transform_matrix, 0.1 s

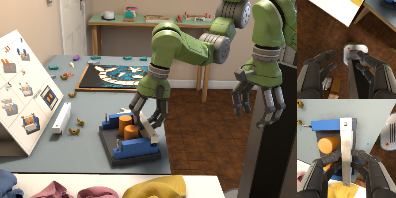R 524 -64 67, 21 -6 -98, -95 21 -21, 17, tips 18 -15 146, 18 17 147, -18 17 146, -18 -16 146. L 348 173 156, 0 0 -100, 0 -100 0, 51, tips 18 34 147, 18 -34 147, -18 -34 147, -18 34 147. Base. Camera 951 615 500, -49 -77 -40, -85 53 3
right matrix: -0.219 -0.954 0.205 0.524 -0.976 0.212 -0.055 -0.064 0.009 -0.212 -0.977 0.067; gripper: 0.017; thumb: 0.018 -0.015 0.146; index: 0.018 0.017 0.147; middle: -0.018 0.017 0.146; ring: -0.018 -0.016 0.146
left matrix: 1.000 0.000 -0.002 0.348 0.000 -1.000 0.000 0.173 -0.002 0.000 -1.000 0.156; gripper: 0.051; thumb: 0.018 0.034 0.147; index: 0.018 -0.034 0.147; middle: -0.018 -0.034 0.147; ring: -0.018 0.034 0.147
base: 0.000 0.000 0.000

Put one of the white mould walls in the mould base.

right matrix: -0.220 -0.949 0.224 0.525 -0.975 0.213 -0.056 -0.063 0.005 -0.231 -0.973 0.062; gripper: 0.002; thumb: 0.018 0.003 0.139; index: 0.018 -0.011 0.132; middle: -0.018 -0.008 0.134; ring: -0.018 0.005 0.136
left matrix: 1.000 0.000 -0.001 0.348 0.000 -1.000 0.000 0.173 -0.001 0.000 -1.000 0.156; gripper: 0.052
